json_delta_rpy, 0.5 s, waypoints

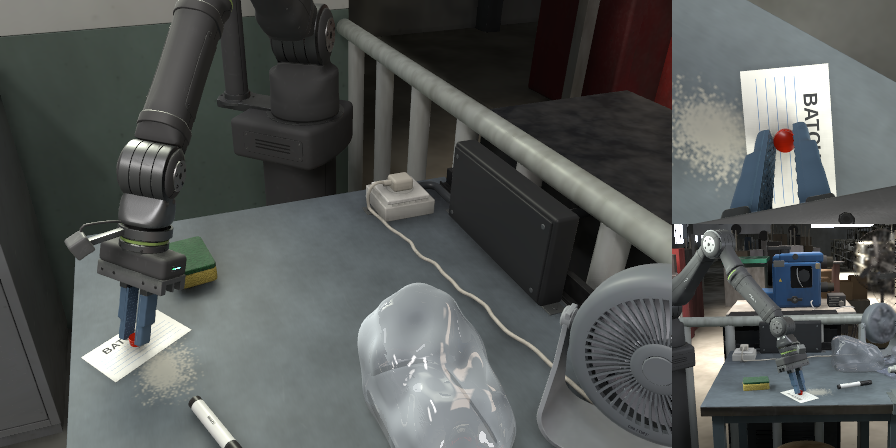R 133 -687 24, -1 -36 -93, -100 2 0, 17. Camera 670 -1144 579, -39 77 -51, 90 45 -1

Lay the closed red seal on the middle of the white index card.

{"arm": {"position": {"x": 0.9, "y": 0.4, "z": -4.0}, "grip": 0.33}}
